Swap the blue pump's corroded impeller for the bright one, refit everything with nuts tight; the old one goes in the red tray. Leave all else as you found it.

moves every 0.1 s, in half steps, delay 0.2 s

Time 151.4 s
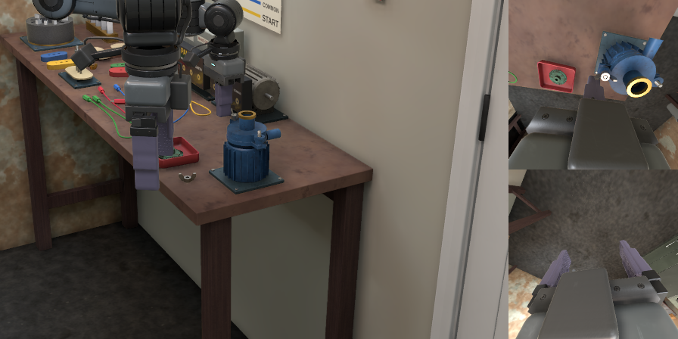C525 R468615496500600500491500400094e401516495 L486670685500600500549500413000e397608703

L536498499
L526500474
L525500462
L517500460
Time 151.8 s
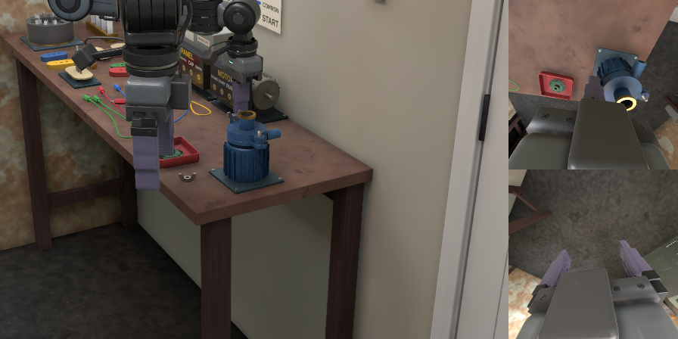C525 R468616496500600500491500400094e401516495 L496669686499600500549500413000e407608701

L497500466
L468500469
L449500468
L451502479
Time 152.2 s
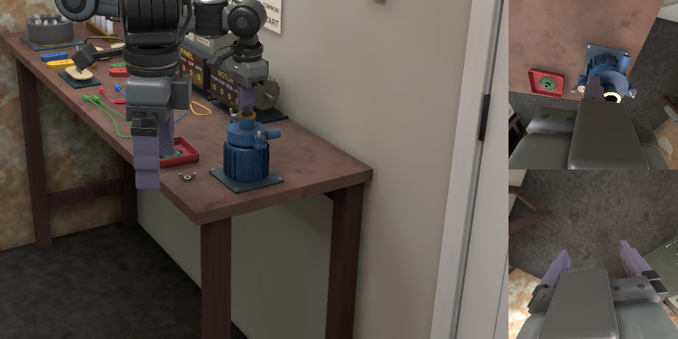C525 R468616496500600500491500400094e401516495 L496669679500600500550500413000e408608702

L464502501
L474500526
L473500540
L483500540
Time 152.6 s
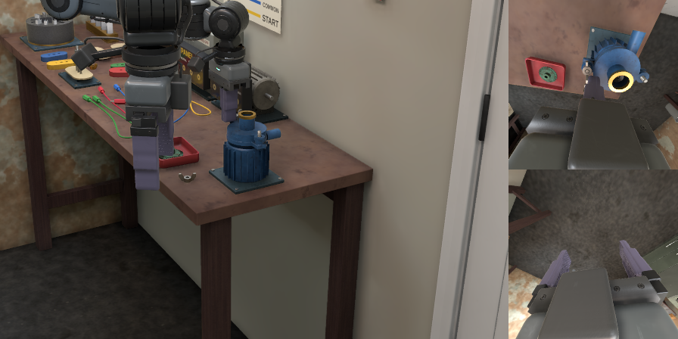C525 R468615496500600500491500400094e401516495 L488669677500600500549500413000e402608703

L503500534
L532500531
L551500532
L549498521
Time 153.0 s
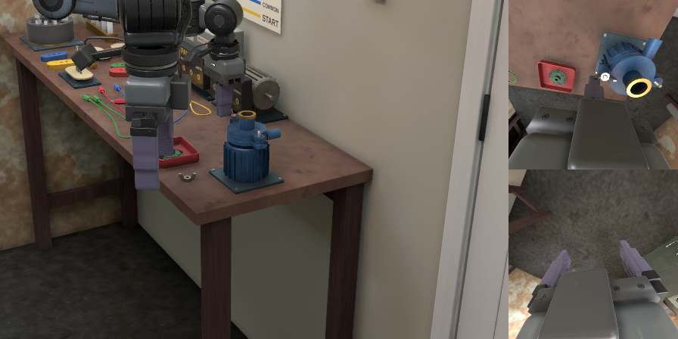C525 R468615496500600500491500400094e401516495 L487670685500600500549500413000e397608703

L536498499
L526500474
L525500462
L517498460
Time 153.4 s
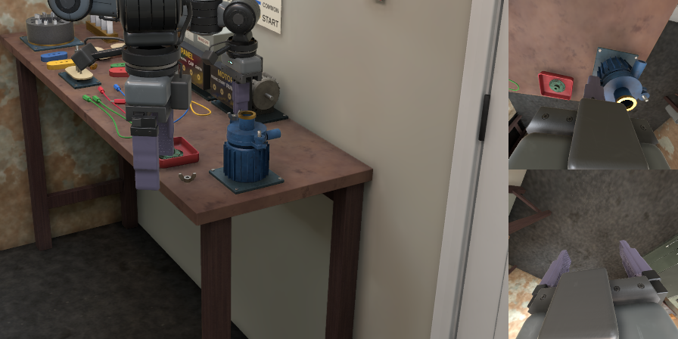C525 R468616496500600500491500400094e401516495 L496670686499600500549500413000e407608701

L497500466
L468502469
L449500468
L451500479
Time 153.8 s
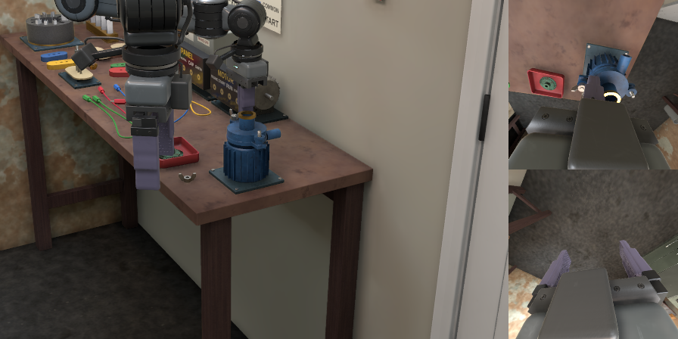C525 R468615496500600500491500400094e401516495 L497669680500600500549500413000e410608701

L464500501
L474500526
L475502538
L483502540
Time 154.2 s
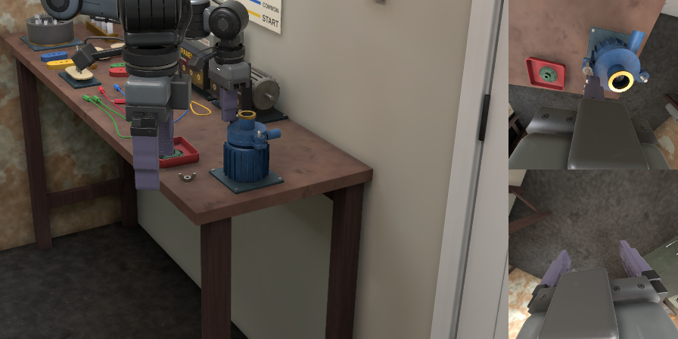C525 R468615496500600500491500400094e401516495 L488669677500600500549500413000e402608703

L499500532
L505498516
hold
hold
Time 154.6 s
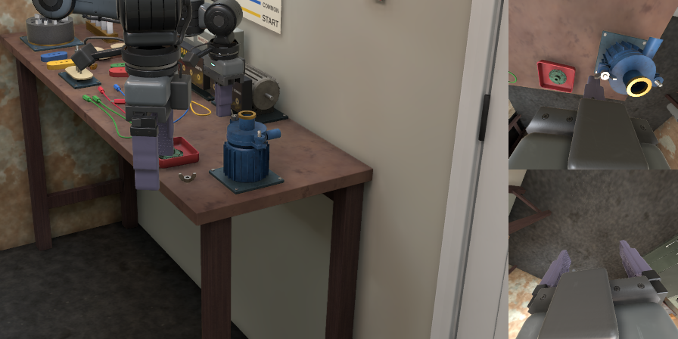C525 R468615496500600500491500400094e401516495 L486669684500600500549500413000e397608703

hold
L500476500
L500450500
L495446494500502500500
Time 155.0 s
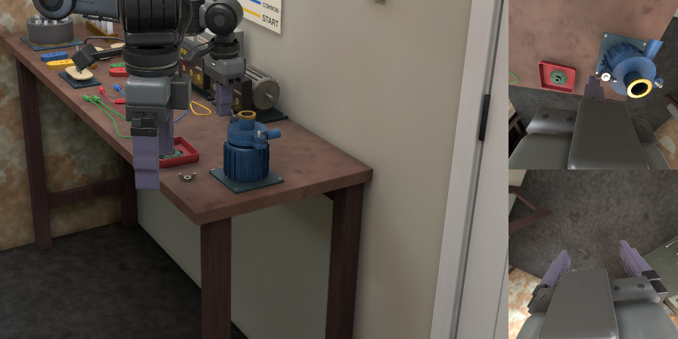C525 R468615496500600500491500400094e401516495 L486667685500600500549500413000e397608704

L487454488500504500528
L481482482500508500500
L476512475500512500500
L465544467500520500500
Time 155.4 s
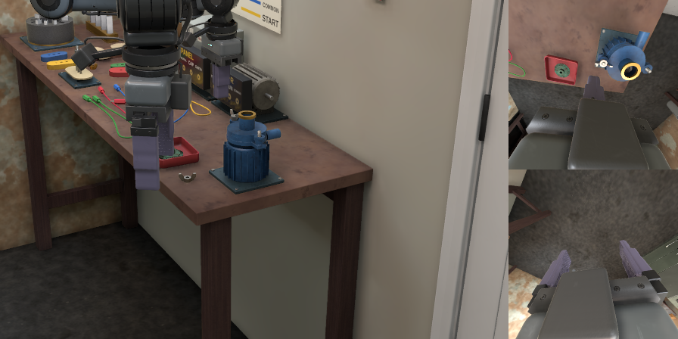C525 R468615496500600500491500400094e401516495 L483658682500600500546500411000e395608704

L456566458500526500500
L453578456500528500500
L454584457500528500500
L458584460500526500500
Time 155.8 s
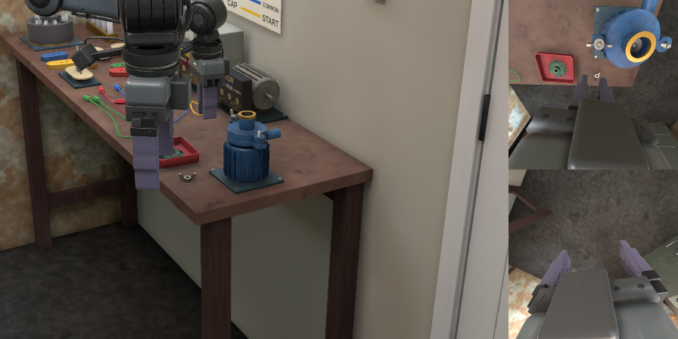C525 R468615496500600500491500400094e401516495 L476669675500600500532500405028e392607707

L464580464500524500500
L478564479498514499500
L491546491497506500500
L497524498
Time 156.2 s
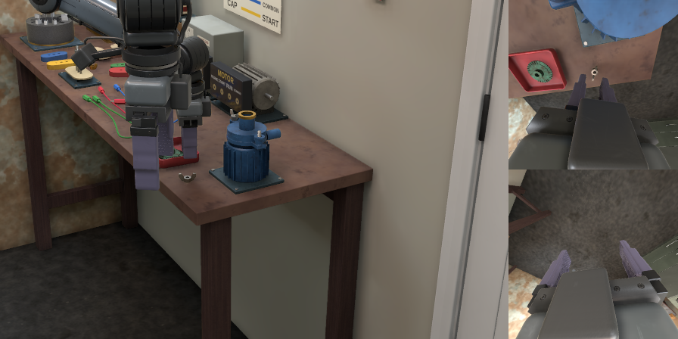C525 R468615496500600500491500400094e401516495 L467689666500600501514500401028e393607712

L500506500500500500500
L500500500
hold
L501502498
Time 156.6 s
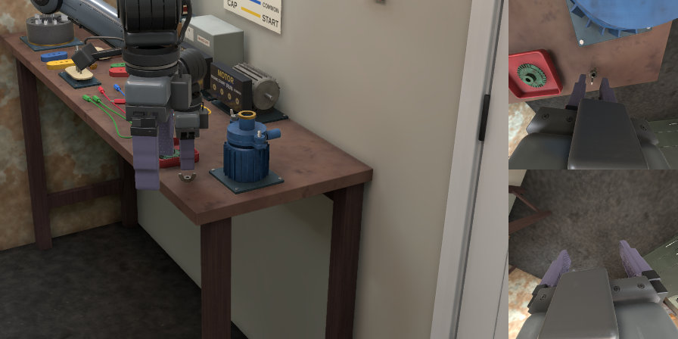C525 R468615496500600500491500400094e401516495 L466692666500600500513500401028e393607711

L500520500500502500500
L500540500500506500500
L500540500
L500526500
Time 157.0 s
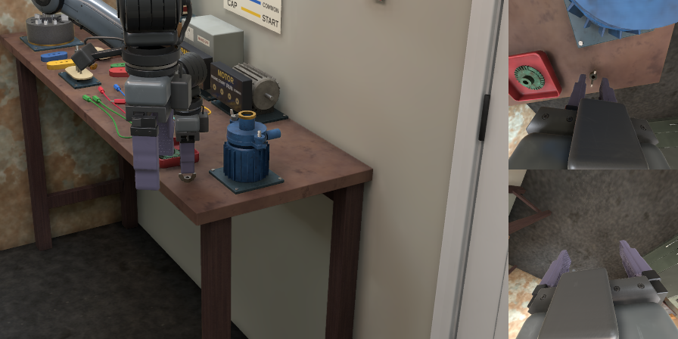C525 R468615496500600500491500400094e401516495 L466697666500600500511500401028e395607711

L500514500
hold
hold
hold
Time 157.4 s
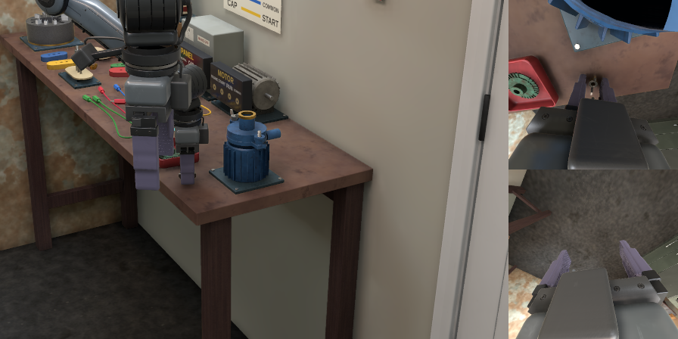C525 R468615496500600500491500400094e401516495 L466700666500600500510500401028e397608710

L500500500500500500472
hold
hold
hold
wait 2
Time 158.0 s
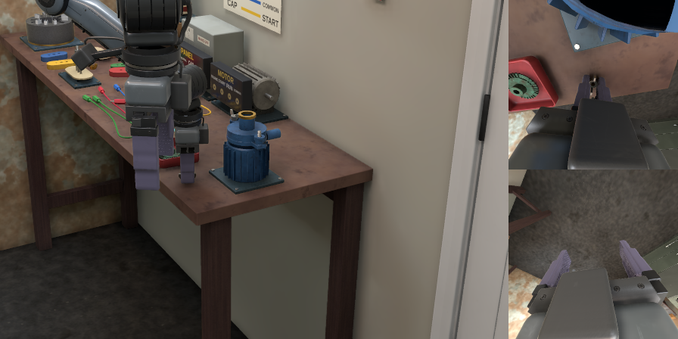C525 R468615496500600500491500400094e401516495 L466700666500600500510500401015e397608710

L500484500500498500500
L501458498500496500500
L506430499500480500500
L514406498500452500500
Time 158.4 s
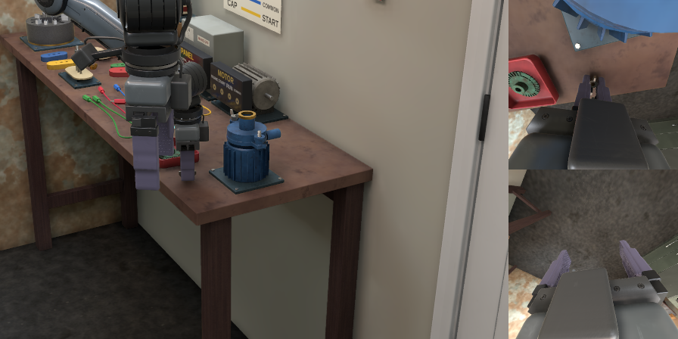C525 R468615496500600500491500400094e401516495 L467698666500600500511500401015e396608710

L524394495500428500500
L531392495502412501500
L546402494502404501500
L565418488500398500500
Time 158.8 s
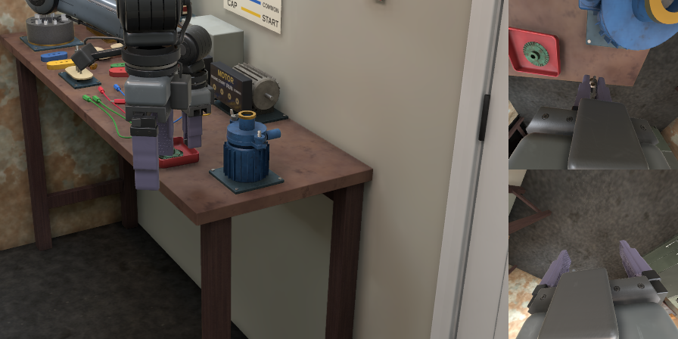C525 R468615496500600500491500400094e401516495 L470676665500600500550500414015e392607709

L586442483500398500500
L603470481500402500500
L603490481500412500500
L591502484500426500500
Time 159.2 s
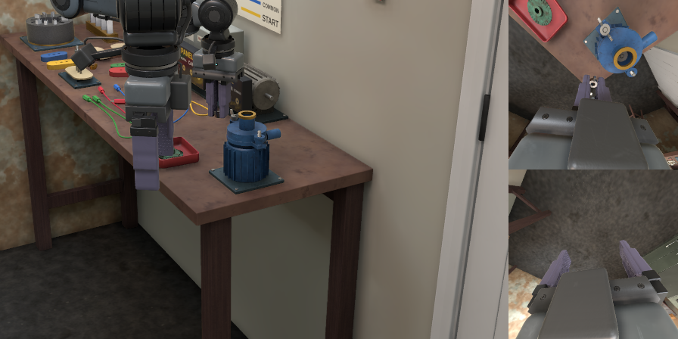C525 R468616496500600500491500400094e401516495 L486661663500600500596500474015e406608707

L564516490500448500500
L536532494501472498500
L512534497501488498500
L503518500
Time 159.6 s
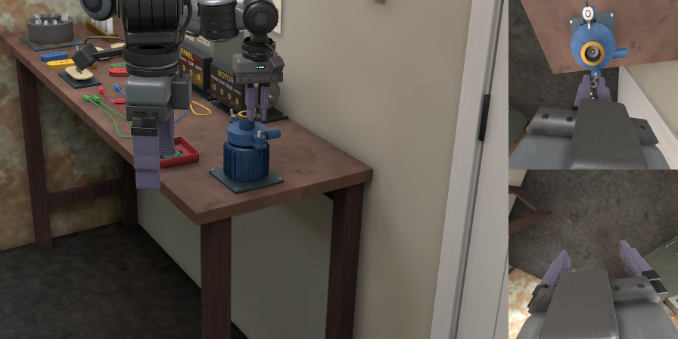C525 R468615496500600500491500400094e401516495 L504664659499600500597501524015e425606694

L502506501
L500504500
hold
hold
